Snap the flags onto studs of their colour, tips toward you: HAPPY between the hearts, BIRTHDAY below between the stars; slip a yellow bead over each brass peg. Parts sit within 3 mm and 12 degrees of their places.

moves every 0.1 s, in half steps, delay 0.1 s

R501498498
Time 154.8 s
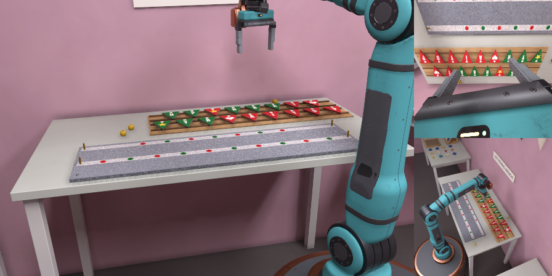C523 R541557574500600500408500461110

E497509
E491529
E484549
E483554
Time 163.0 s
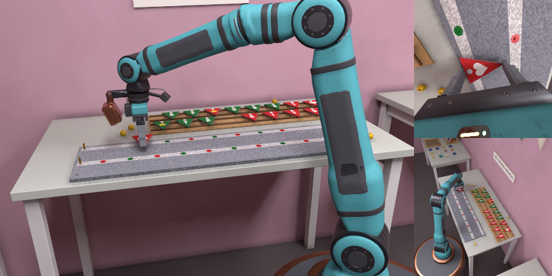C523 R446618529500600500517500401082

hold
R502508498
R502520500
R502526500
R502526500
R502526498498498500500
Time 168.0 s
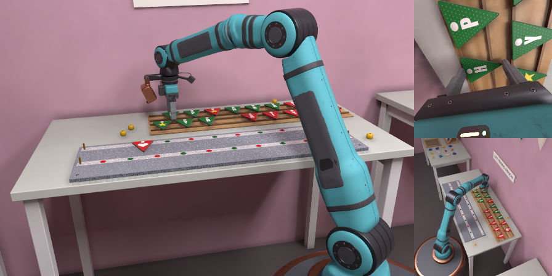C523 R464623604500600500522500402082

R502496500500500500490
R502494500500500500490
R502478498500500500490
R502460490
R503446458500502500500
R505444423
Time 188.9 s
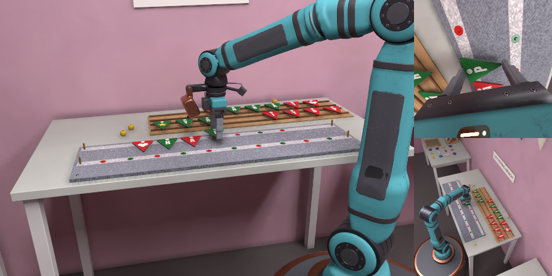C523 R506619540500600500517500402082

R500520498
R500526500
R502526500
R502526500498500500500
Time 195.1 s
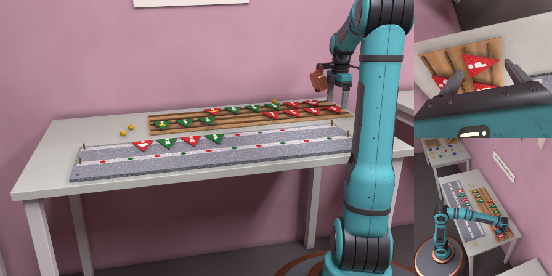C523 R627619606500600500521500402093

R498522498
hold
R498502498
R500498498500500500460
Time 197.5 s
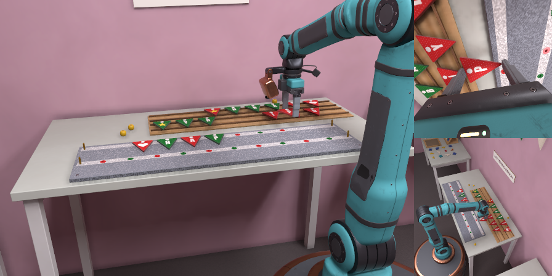C523 R569613570501600500519500402082

R379500421500502502500
R377498421
R377498421
R378500422
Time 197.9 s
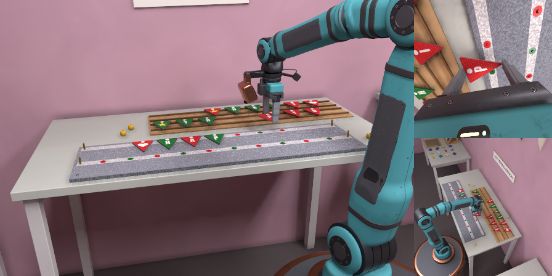C523 R552614559501600500518500402082

R378504423
R383510428500502502500
R405520440
R435528458
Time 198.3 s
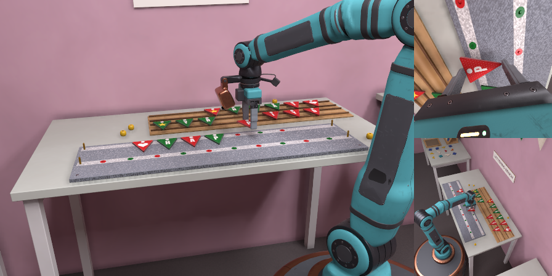C523 R530615546501600501518500402082

R464524475
hold
hold
hold
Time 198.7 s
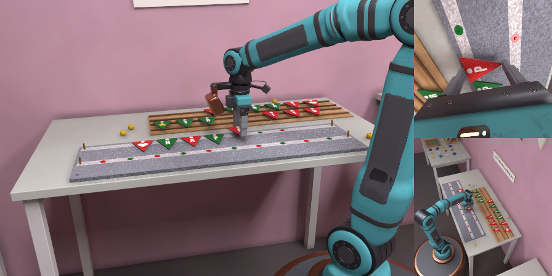C523 R526618543500600500517500402082

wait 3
R502498500
hold
hold
R502510498
R502520498
R502526498
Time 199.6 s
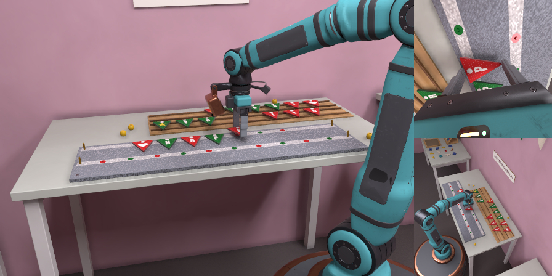C523 R526620543500600500517500402082

R500524500
R500524500498500500500
R500526500496500499500
R502522498
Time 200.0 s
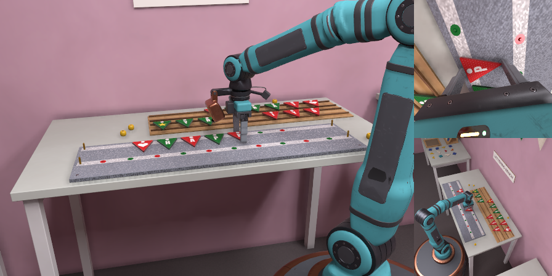C523 R526623543500600500517500402082

R502518498
R502506498498500500500
R502496498502500500500
R502494498
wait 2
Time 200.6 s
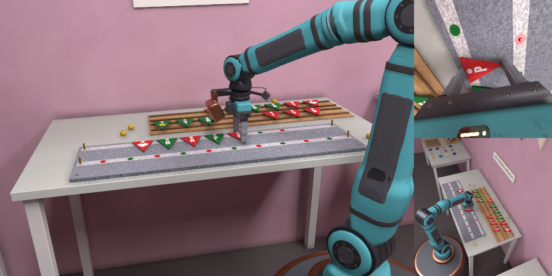C523 R526624543500600499517499402082

R502498498500500500500
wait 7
R502498498500500500511
hold
hold
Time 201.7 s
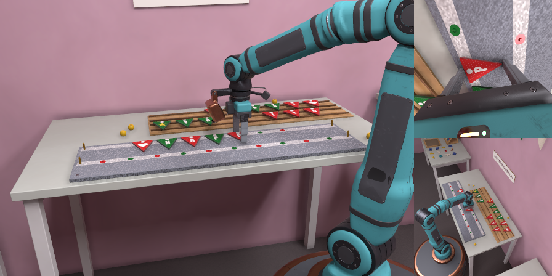C523 R526624543500600499517499402093

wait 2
R500484500502500500500
R498464502
R479448515
R453442536
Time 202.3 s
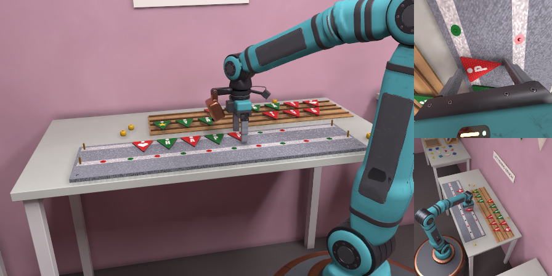C523 R526622543500600500517499402093

R425456558500498500500
R406472573
R397486579
R393494582500498500500
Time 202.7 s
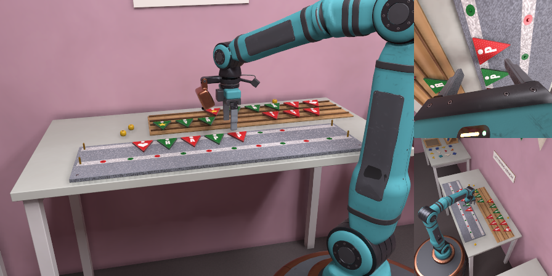C523 R516614551500600500518500402093

R393498584
R392498586502496500500
R395500584
R396502584
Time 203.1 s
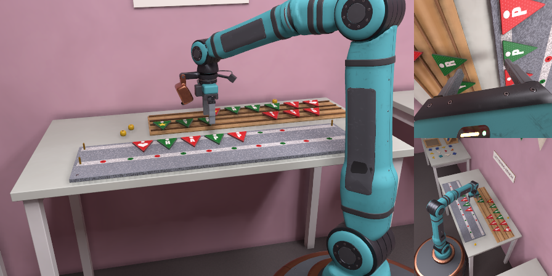C523 R496614567501600500520500402093

R408506573
R425510558500498502500
R452510537
R476506519
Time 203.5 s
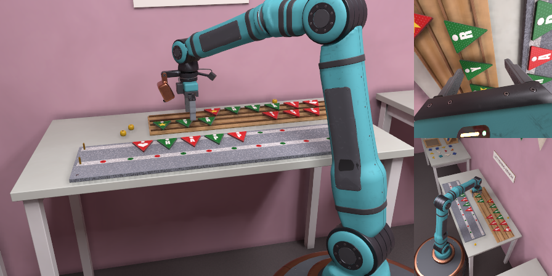C523 R481615579501600500520500402093

hold
hold
hold
R502516498
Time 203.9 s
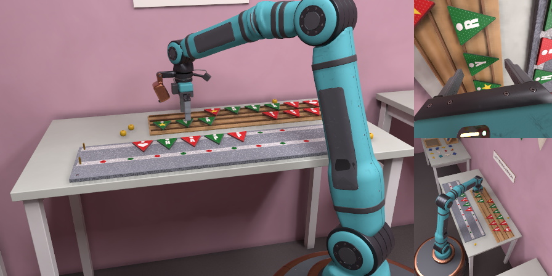C523 R479616580500600500521500402093

R502532498
R502542498
R502536500
R502522498
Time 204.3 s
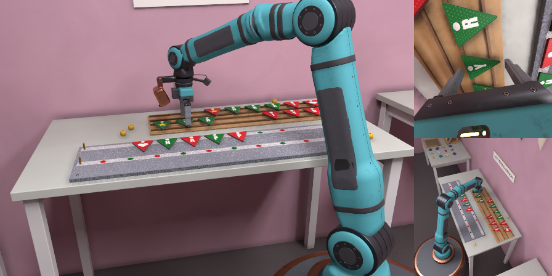C523 R479622580500600500521500402093

R502510498
hold
R502498498502500500460
R502498500502500500460
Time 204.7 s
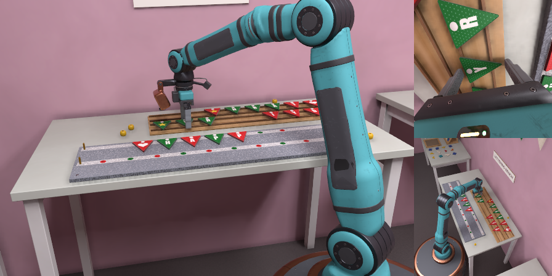C523 R479623580500600500521500402092

R502498500500500500460
R502498500500500500490
R502494498500500500490
R505476497500500500490
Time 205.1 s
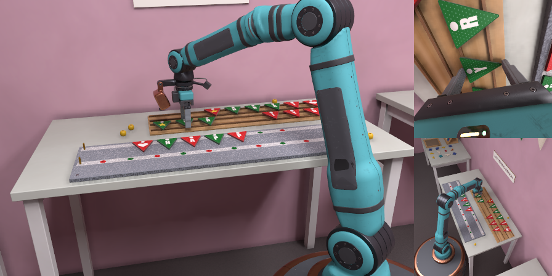C523 R479623580500600500521500402082

R511458494
R539444480
R573446462
R605458447500502500500
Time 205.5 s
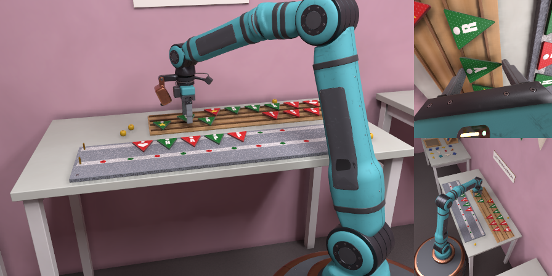C523 R484617578500600500521500402082

R624476438
R632490436
R634496434500502500500
R635496432
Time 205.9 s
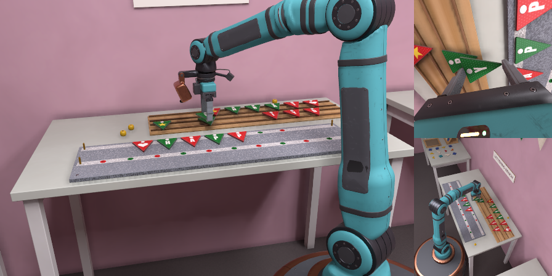C523 R501614569500600500520500402082

R634498431
R634498431500502498500
R634498433
R634502433500502498500
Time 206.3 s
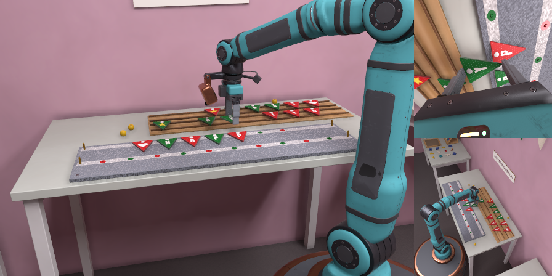C523 R523614558500600500519500402082

R627508435500502500500
R602518448
R572528463498502500500
R541524479498502498500
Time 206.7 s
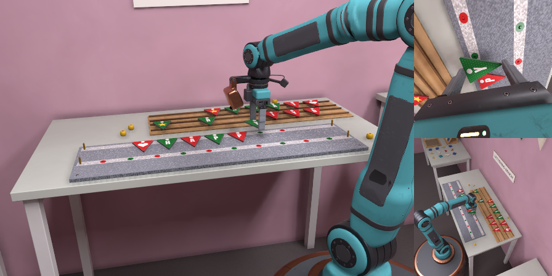C523 R542616548499600501518501402082

hold
hold
R502498498
hold
hold
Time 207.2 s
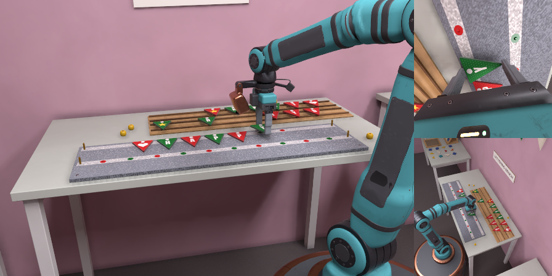C523 R546618547500600500518500402082

R500510500
R500522500
R500528498
R500526498
R500526498498500500500
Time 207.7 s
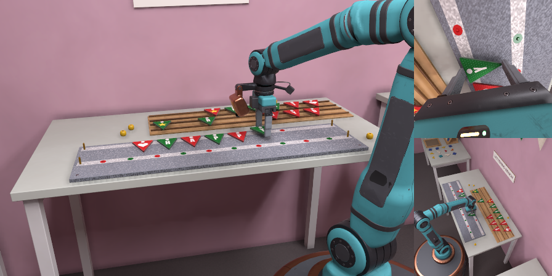C523 R546622547500600500517500402082

R500528498
R500522498496500499500
R502518498496500499500
R502506498498500500500
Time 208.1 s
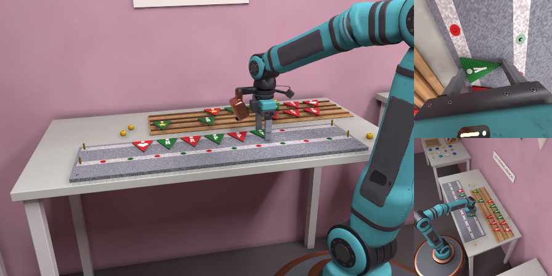C523 R546624547500600500517499402082

R502496498502500500500
R502494498
hold
hold
R500498498500500500500
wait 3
R502498498500500500511
hold
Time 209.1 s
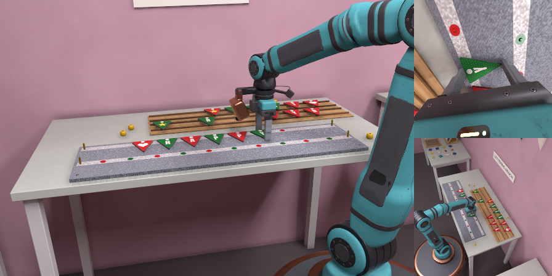C523 R546624547500600499517499402082

hold
hold
R500496498
R500480500502500500500
R503460505
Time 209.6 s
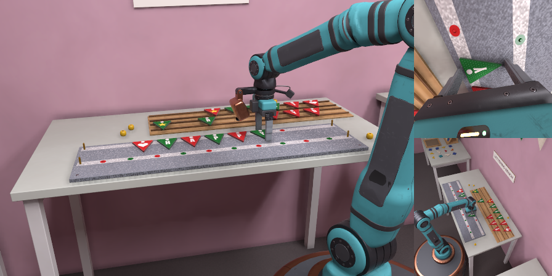C523 R546624547500600499517499402093

R520446526
R544444552
R565458579
R579474595
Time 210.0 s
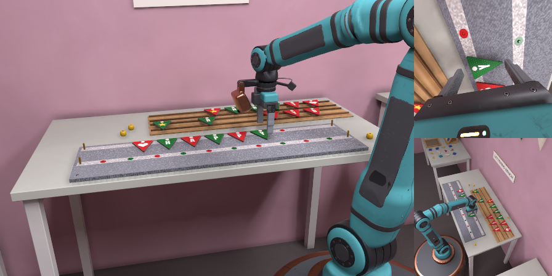C523 R548617550500600500518500402093

R585488602
R587494607
R589496607
R590498609
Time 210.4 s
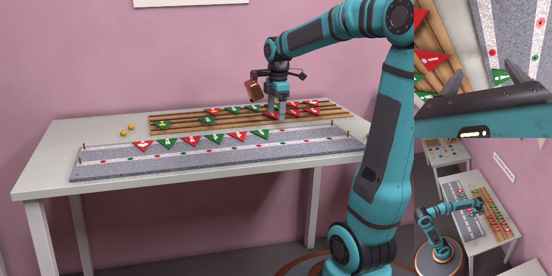C523 R563614569499600500517500402093

R591500607
R590500609
R588500609
R588500609500498498500
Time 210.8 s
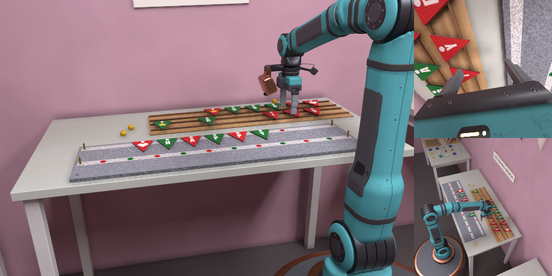C523 R576614584499600500517500402093

R589498607
R588498607
R588498608
R588500608
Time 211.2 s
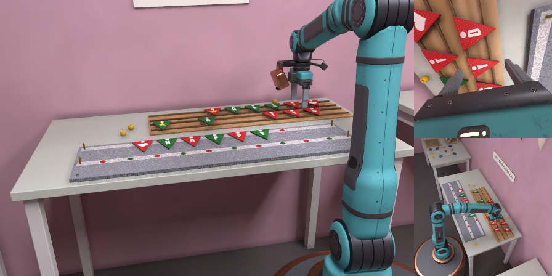C523 R592613604500600499518499402093

R588500608
R586502606
R573506589
R556512569
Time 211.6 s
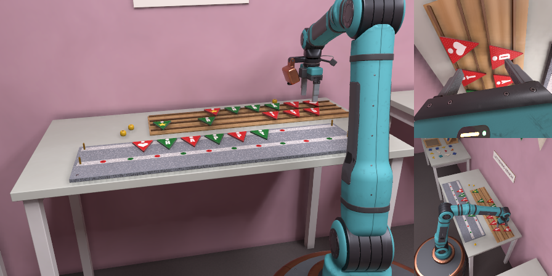C523 R604614620500600499518499402093

R535510543
hold
R507500505
hold
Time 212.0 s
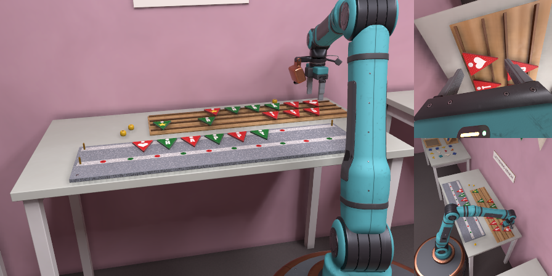C523 R612616630500600500518500402093

hold
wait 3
R496496497
hold
hold
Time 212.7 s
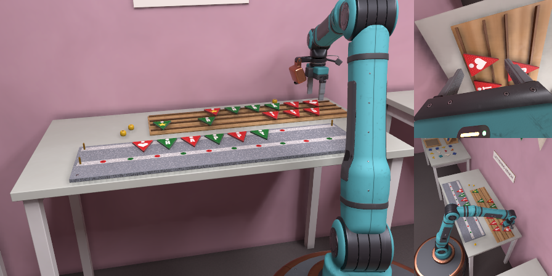C523 R612616630500600500518500402093

hold
R498514498
R498532498
R498542498
R498538498
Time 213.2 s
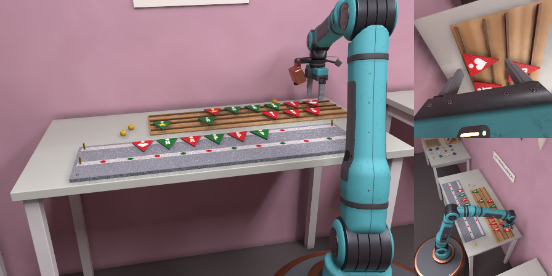C523 R612618630500600500518500402093

R498522498
hold
hold
R500498498502500500460
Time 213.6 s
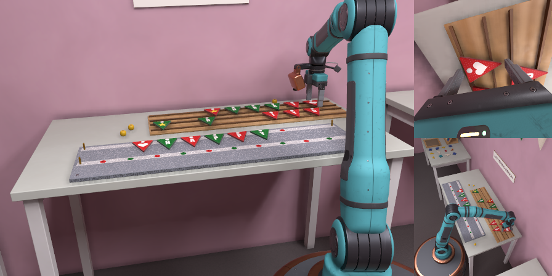C523 R612623630500600500518500402093

R500498498502500500460
R500498498500500500460
R498498498500500500490
R498494498500500500490
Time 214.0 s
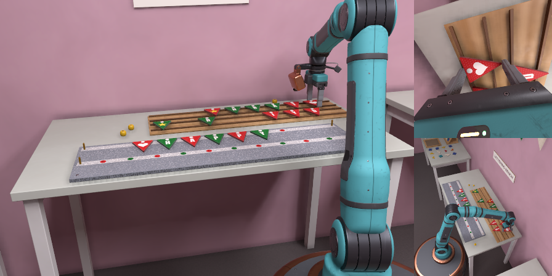C523 R612623630500600500518500402082

R498478498500500500490
R496460491
R480446466
R463446434
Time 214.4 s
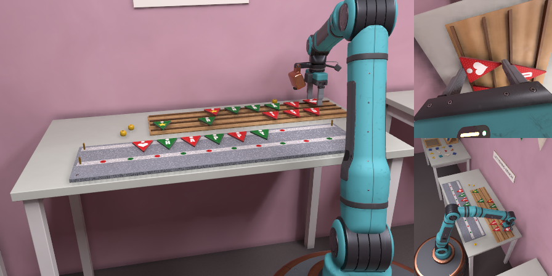C523 R612621630500600500518500402082

R446458407
R437474389
R430488381
R431494379
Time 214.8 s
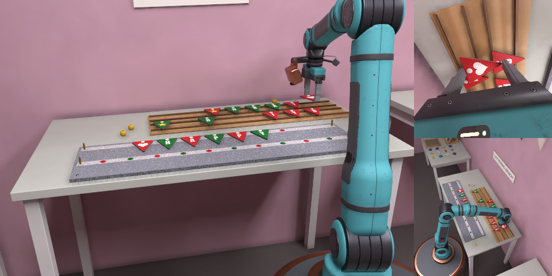C523 R603614615500600500518500402082

R429496377
R431498377
R429498377
R431498377
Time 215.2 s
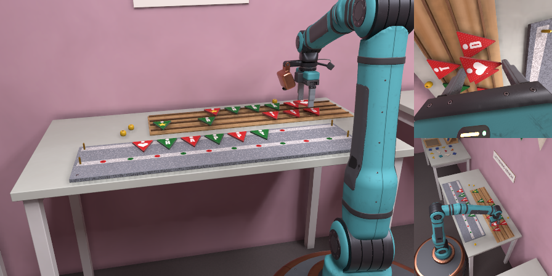C523 R593614598501600500518500402082

R431498377
R431498377
R431498379500502502500
R431498379
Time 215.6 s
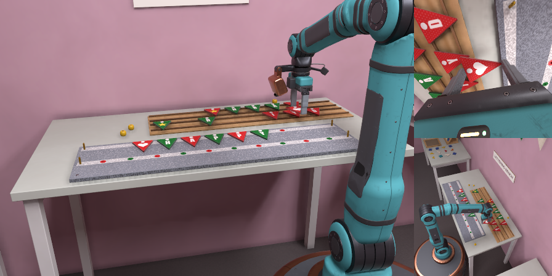C523 R582614578501600500518500402082

R431502380
R435508385
R447520407
R463528435
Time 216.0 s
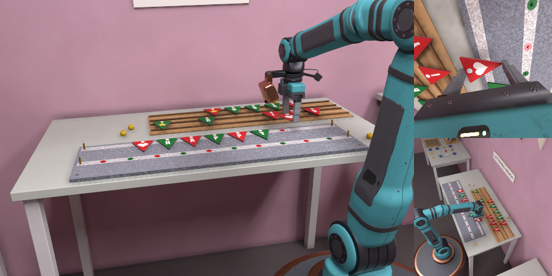C523 R570614558500600501517500402082

R480524464
hold
hold
hold
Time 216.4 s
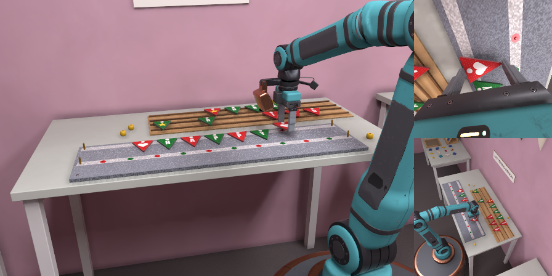C523 R566618550500600500517500402082

hold
hold
hold
R502498500
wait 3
R500510498
R498520498
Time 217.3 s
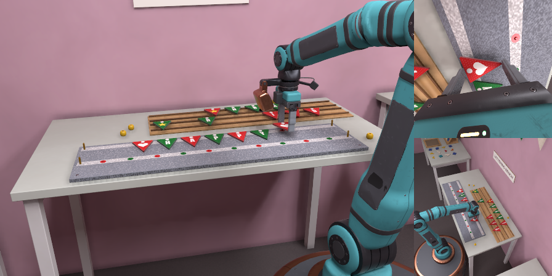C523 R566619550500600500517500402082

R498526498
R500524500
R500526498498500500500
R500528498496500499500
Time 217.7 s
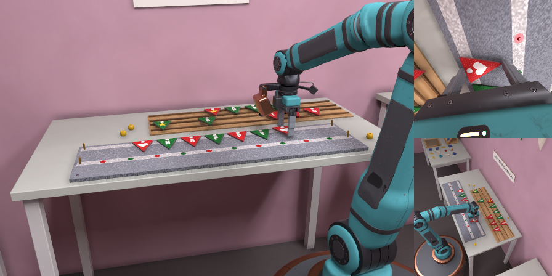C523 R566623550500600500517500402082

R500522498
R500518498
R500506498500500500500
R500496498502500500500
R500494498
hold
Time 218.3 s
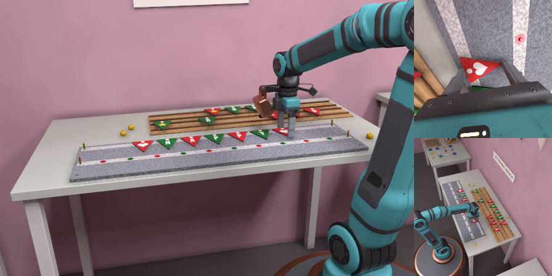C523 R566624550500600499517499402082

hold
R500498498500500500500
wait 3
R500498498500500500511
hold
R500496498
R500480500502500500500
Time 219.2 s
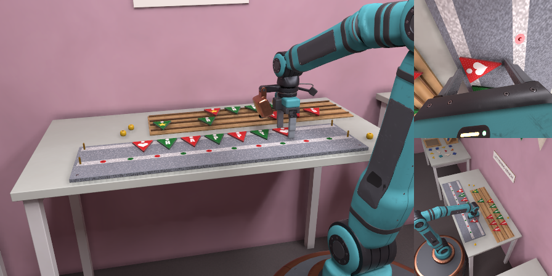C523 R566624550500600499517499402093

R497458504
R477446524
R451446548
R426460576
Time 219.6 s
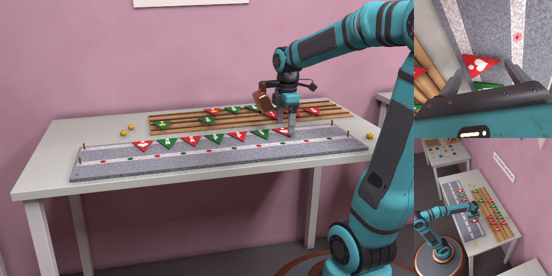C523 R565619551500600500517500402093

R409478590
R404490597
R402496599
R401496600
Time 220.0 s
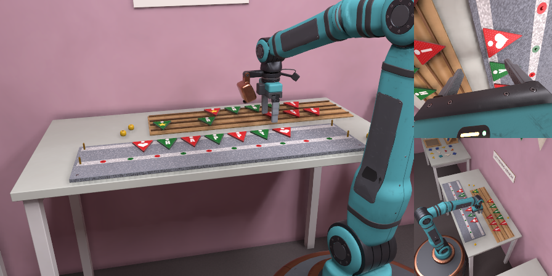C523 R551614565501600499517499402093

R399498600
R401498600
R400498598
R401498598
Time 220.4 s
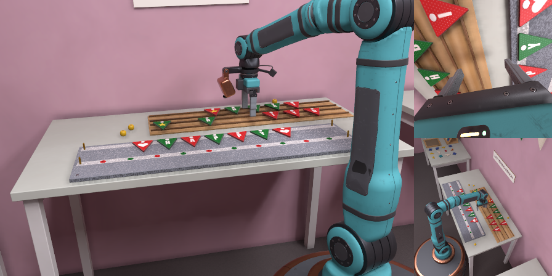C523 R535614582501600499517499402093

R401498600
R402500599
R404502597
R416508583502502500500
